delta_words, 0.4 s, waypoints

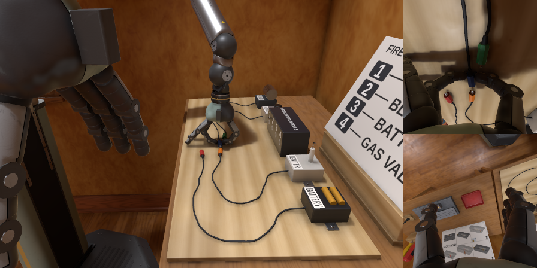R -110 137 187, 0 100 0, 27 0 96, 126, tips 0 -75 145, 23 74 147, 0 74 147, -23 74 147. L 44 451 801, -4 99 -10, 99 2 -15, 12, tips 0 17 129, 23 -103 129, 0 -13 131, -23 -102 129. Base. Camera 452, -2 46 89, 100 3 0

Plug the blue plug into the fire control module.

R right 0 L right 2 up 13 ccw 2 close 12t500482487i500508506m500529476r500507506 B500500500
